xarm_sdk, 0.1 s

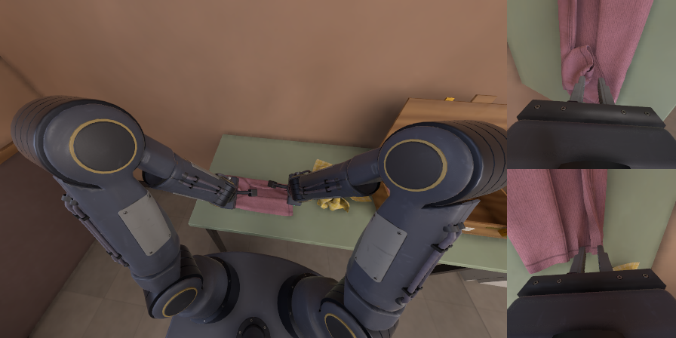R 440 -89 31, 49 0 -87, 87 2 49, 22. L 385 142 42, 49 0 -87, -87 -2 -49, 24. Base. Camera 47 12 651, 61 9 -79, 15 -99 0
right.set_servo_cartesian([439.6, -89.0, 31.4, 150.4, 0.7, 91.0])
right.set_gripper_position(168)
left.set_servo_cartesian([385.2, 141.7, 41.7, -150.8, -0.5, -89.0])
left.set_gripper_position(184)
base.move(0.0, 0.0, 0.0)

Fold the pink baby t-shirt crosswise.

right.set_servo_cartesian([434.7, -89.5, 46.1, 152.6, 1.9, 93.9])
left.set_servo_cartesian([378.7, 140.2, 55.9, -152.5, -1.7, -86.2])
